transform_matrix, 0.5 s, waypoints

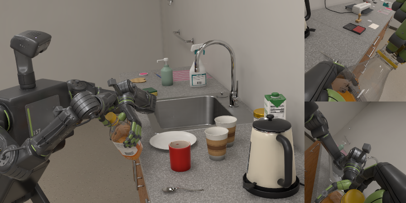R 466 -8 246, -12 55 -83, -45 71 54, 33, tips 16 23 124, 23 69 125, 6 72 124, -10 43 56, -22 41 51. L 451 46 145, -7 -71 -70, -100 2 8, 49, tips 13 -14 124, 20 -79 125, 4 -76 130, -13 -81 122, -27 -86 110. Camera 1398 -938 696, -60 75 -29, 79 61 -7
right matrix: -0.884 -0.453 -0.115 0.466 -0.436 0.711 0.552 -0.008 -0.168 0.538 -0.826 0.246; gripper: 0.033; thumb: 0.016 0.023 0.124; index: 0.023 0.069 0.125; middle: 0.006 0.072 0.124; ring: -0.010 0.043 0.056; little: -0.022 0.041 0.051
left matrix: 0.046 -0.996 -0.071 0.451 -0.701 0.018 -0.713 0.046 0.711 0.083 -0.698 0.145; gripper: 0.049; thumb: 0.013 -0.014 0.124; index: 0.020 -0.079 0.125; middle: 0.004 -0.076 0.130; ring: -0.013 -0.081 0.122; little: -0.027 -0.086 0.110

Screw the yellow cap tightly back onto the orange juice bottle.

right matrix: -0.965 -0.238 -0.115 0.466 -0.261 0.798 0.543 -0.005 -0.037 0.554 -0.832 0.240; gripper: 0.019; thumb: 0.016 0.040 0.120; index: 0.022 0.061 0.123; middle: 0.006 0.065 0.124; little: -0.021 0.041 0.052
left matrix: 0.042 -0.997 -0.072 0.450 -0.700 0.022 -0.714 0.045 0.713 0.080 -0.696 0.150; gripper: 0.034; thumb: 0.020 -0.067 0.103; index: 0.020 -0.050 0.118; middle: 0.005 -0.043 0.117; ring: -0.012 -0.075 0.121
